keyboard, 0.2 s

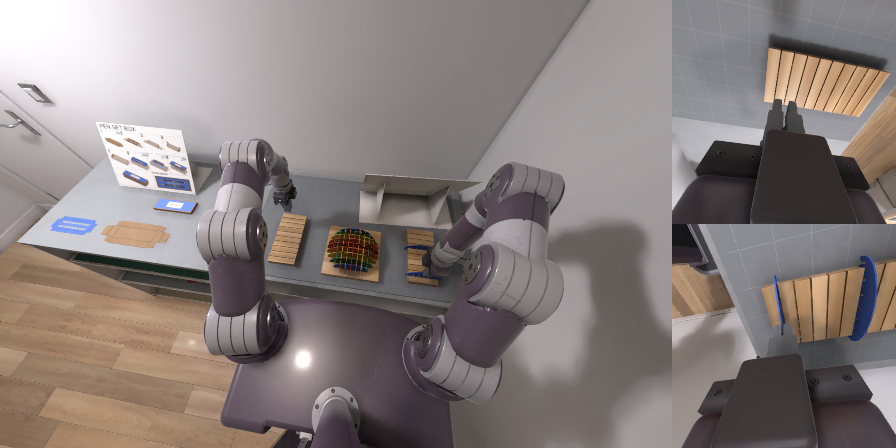R 335 783 298, 0 100 0, 15 0 99, 1. L -197 730 557, -1 100 1, -15 0 -99, 8. Base. Camera 866, 0 84 55, 100 0 0

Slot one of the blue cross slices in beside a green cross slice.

R> a13 r34 w2 e1 x1
